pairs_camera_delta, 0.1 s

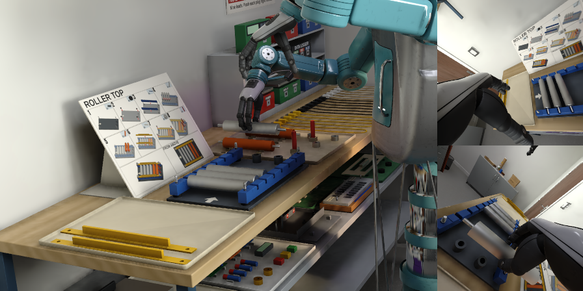R 94 -58 2127, -2 99 11, -50 8 -86, 28, tips 15 25 124, 22 67 126, 5 69 125. L 121 -178 1726, 8 96 26, 100 -7 -2, 96, tips 15 12 123, 21 -106 124, 4 -106 125. Base. Camera 623, -8 -96 -26

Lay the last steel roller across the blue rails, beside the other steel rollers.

R: position x=-10 y=+13 z=-51 rotation rx=-1.9 ry=-0.6 rz=+0.7 grip=-15 thumb thumb_x=+3 thumb_y=+27 thumb_z=-9 index index_x=-1 index_y=-17 index_z=-5 middle middle_x=+0 middle_y=-9 middle_z=-3 | L: position x=+0 y=+0 z=+0 | base forward=+0 left=+0 turn_left=+0.0
